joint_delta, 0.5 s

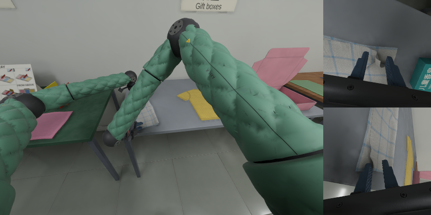R joints 112 -10 -131 115 68 -98 71, 625 95 27, 72 -51 -47, 39 -27 88, 22. L joints 84 36 -88 89 84 -88 154, 865 151 43, 0 0 -100, 98 18 0, 35. Torso joints 579. Base. Camera 150 -3 550, 78 -6 -63, -8 -100 0

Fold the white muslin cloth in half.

R500505497498495504495500 L498500500500498502500500 B500500500
